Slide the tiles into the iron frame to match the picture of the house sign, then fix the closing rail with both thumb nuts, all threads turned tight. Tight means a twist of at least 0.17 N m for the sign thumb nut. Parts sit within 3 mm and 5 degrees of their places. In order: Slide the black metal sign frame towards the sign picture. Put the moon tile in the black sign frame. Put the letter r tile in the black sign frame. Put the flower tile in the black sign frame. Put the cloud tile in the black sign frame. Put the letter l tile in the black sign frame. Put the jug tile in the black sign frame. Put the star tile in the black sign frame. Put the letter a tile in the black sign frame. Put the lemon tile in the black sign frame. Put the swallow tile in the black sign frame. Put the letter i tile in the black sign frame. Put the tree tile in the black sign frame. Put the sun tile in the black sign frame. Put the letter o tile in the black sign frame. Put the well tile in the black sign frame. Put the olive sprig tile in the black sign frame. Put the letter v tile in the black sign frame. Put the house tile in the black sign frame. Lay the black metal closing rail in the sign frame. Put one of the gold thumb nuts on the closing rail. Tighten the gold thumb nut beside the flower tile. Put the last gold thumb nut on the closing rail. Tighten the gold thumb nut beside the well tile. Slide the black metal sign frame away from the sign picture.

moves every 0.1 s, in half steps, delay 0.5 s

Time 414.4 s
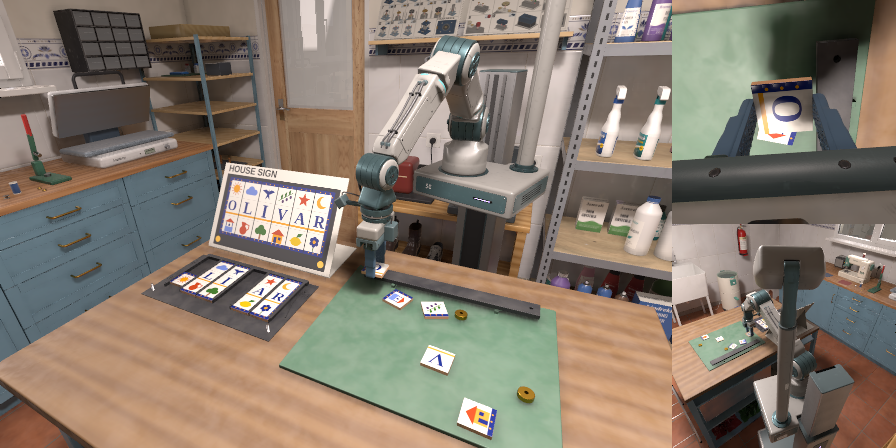C525 R518617428500600500546500589049e568509481

R515500489 B500500489
R518500488500496500500 B500500488
R520500484500496500500 B500500487
R522500483500496500500 B500500486
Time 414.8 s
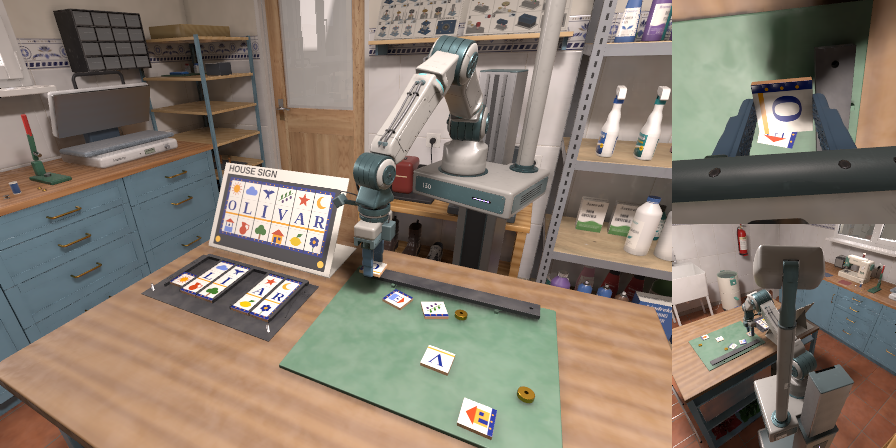C525 R517616429500600500547500588049e568509482

R523500481500496500500 B500500485
R526498480500494500500 B500500484
R528500479500494500500 B500500483
R529500477500494500500 B500500482
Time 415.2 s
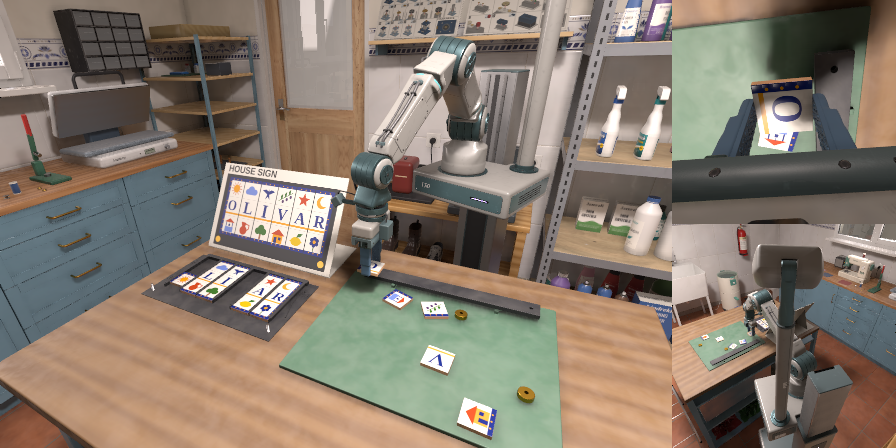C525 R516617430500600500547500588049e567509483

R531500478500494500500 B499500482
R532498474498492499500 B499500481
R535498473498492499500 B500500480
R535498473500492500500 B500500478
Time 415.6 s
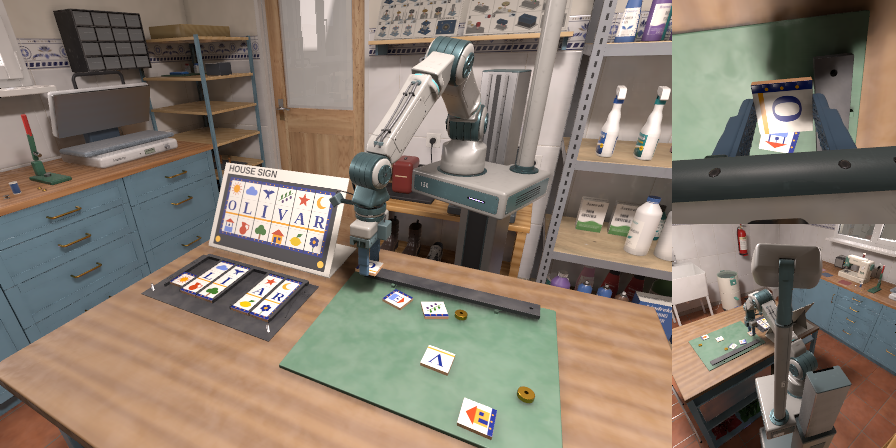C525 R515616431500600500548500588049e566509483

R535502473500492500500 B500500477
R538500470500492500500 B500500477
R539498469500492500500 B500500477
R542500466500490500500 B500500476
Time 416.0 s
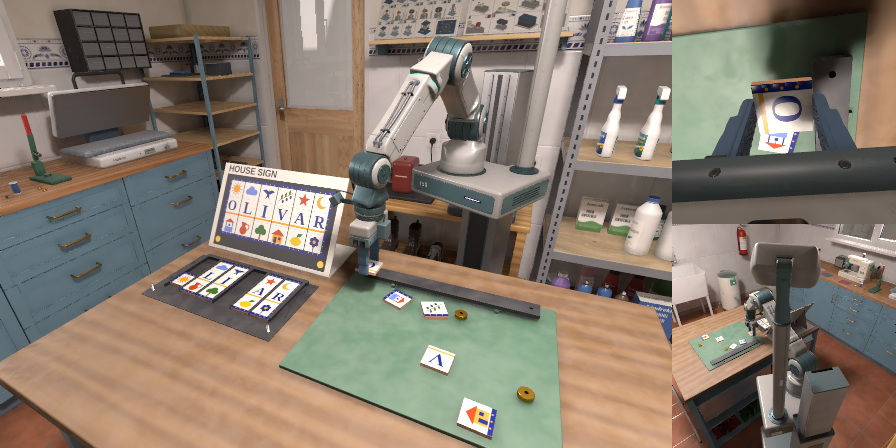C525 R515616431500600500548500588049e565509485

R544500466500490500500 B500500475
R544498466500490500500 B500500475
R543498464500492500500 B500500475
R546500463500490500500 B500500474
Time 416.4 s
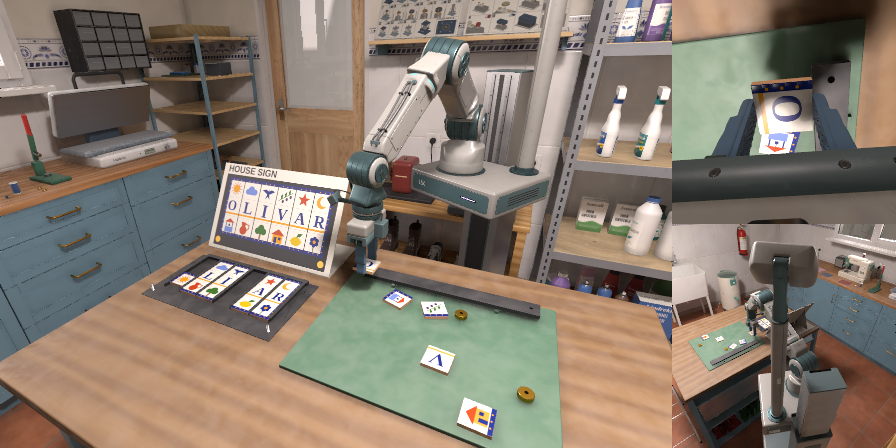C525 R514616432500600500549500587049e564509486

R546500463500490500500 B500500473
R547500465500490500500 B500500473
R548500464500490500500 B500500473
R548500462500490500500 B500500473
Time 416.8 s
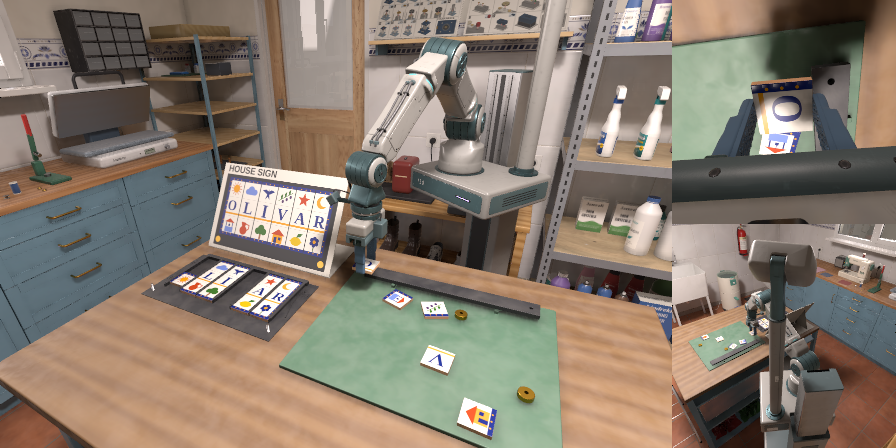C525 R513616432500600500549500587049e563510486

R549500460500488500500 B499500473
R551498461500488500500 B499500473
R551498461500490500500 B500500473
R549498460500490500500 B500500473
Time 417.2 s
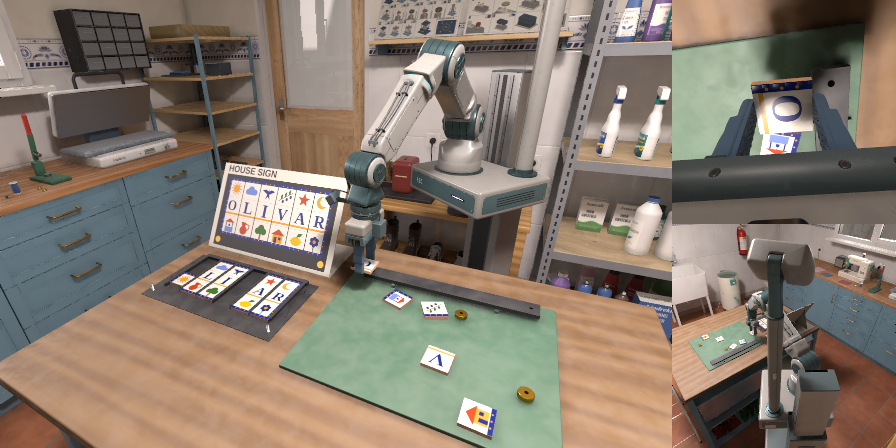C525 R513617433500600500549500587049e562510487

R549502460498490499500 B500500473
R550500462498488499500 B500500472
R550498462500488500500 B500500473
R547500461500490500500 B500500473
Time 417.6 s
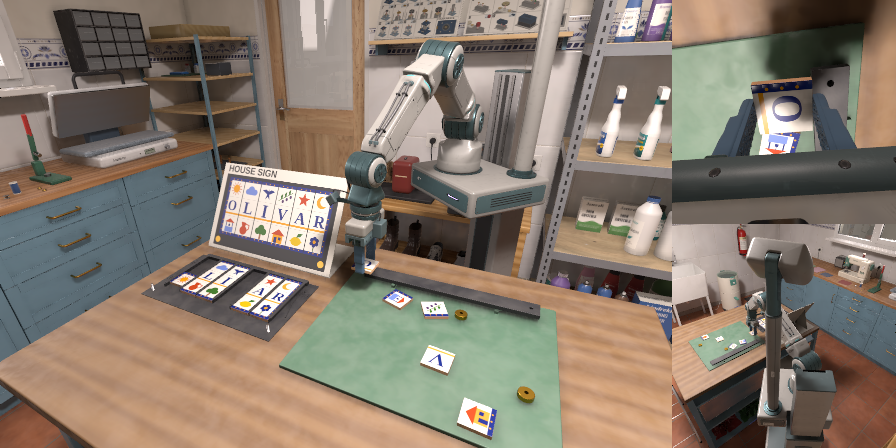C525 R513616433500600500549500587049e562510488

R551500461500490500500 B500500474
R551500461500490500500 B500500474
R550500462500488500500 B500500474
R548500462500490500500 B500500475
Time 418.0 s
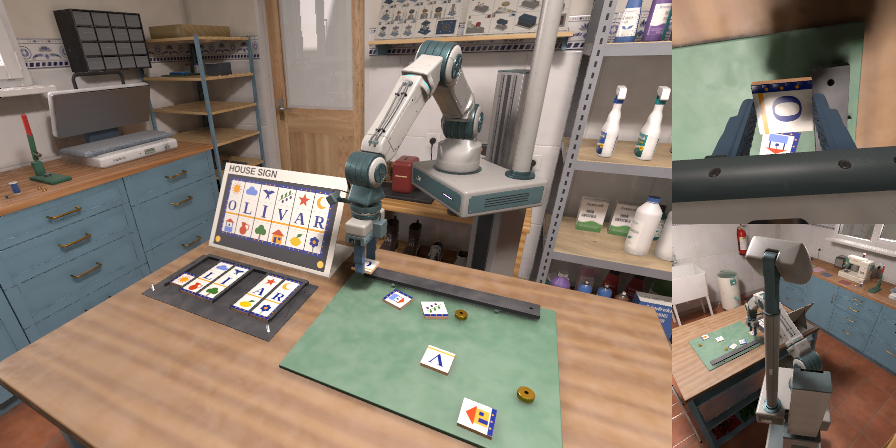C525 R513616433500600500549500587049e561511490

R548500464500490500500 B500500475
R546498463500490500500 B499500476
R545498465500490500500 B499500476
R545498465500490500500 B500500477
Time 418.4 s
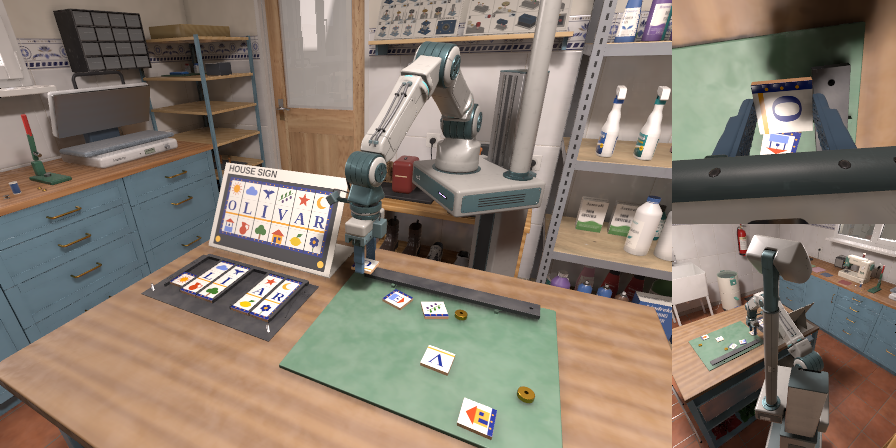C525 R513617432500600500549500587049e561512490

R544500466500490500500 B500500478
R542500466500490500500 B500500479
R542500468500492500500 B500500479
R541498469500492500500 B500500480
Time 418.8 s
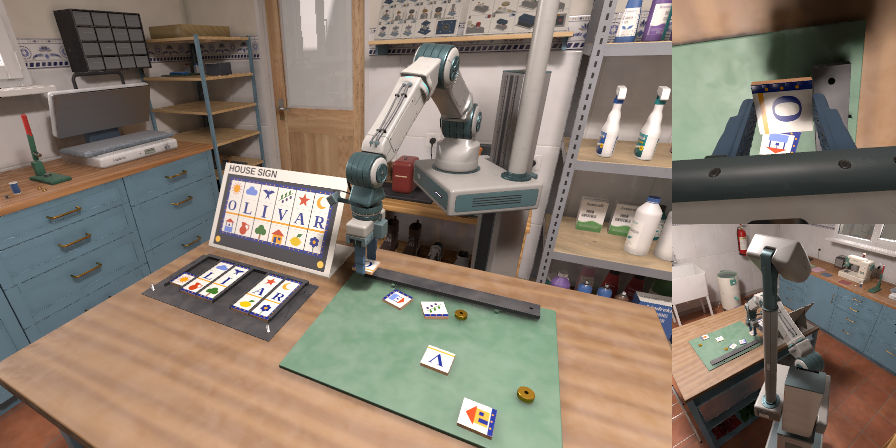C525 R514616432500600500549500587049e561512491

R538500470500492500500 B500500481
R538498470498492499500 B500500482
R536500472500492500500 B500500483
R532500474500492500500 B500500483
